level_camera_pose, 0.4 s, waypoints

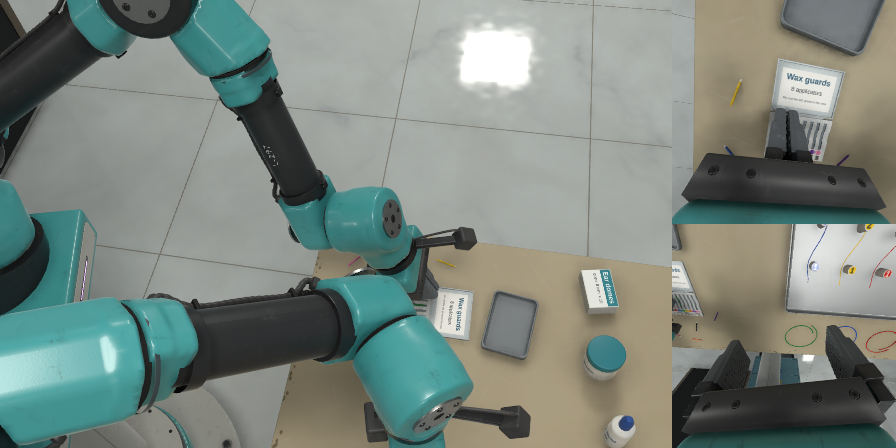R 23 807 230, 0 100 0, 7 0 -100, 94. L 57 969 498, 41 91 -8, -19 0 -98, 2. Camera 992, -6 84 54, 100 8 0
R506702307500600500507500400094 L514742375541591492481500402002

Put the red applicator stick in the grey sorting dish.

L516736374541591492481500402004
